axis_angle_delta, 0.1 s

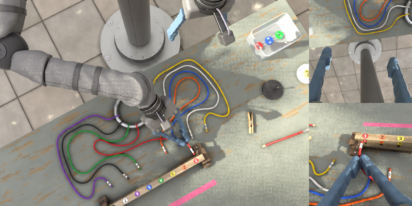R 669 83 49, 63 47 -62, 60 -80 0, 0. L 387 151 229, 0 0 -100, 3 -100 0, 124. Camera 647 -3 877, -13 2 -99, 16 99 0

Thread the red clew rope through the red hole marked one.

right position: 0.4 -0.1 -0.9
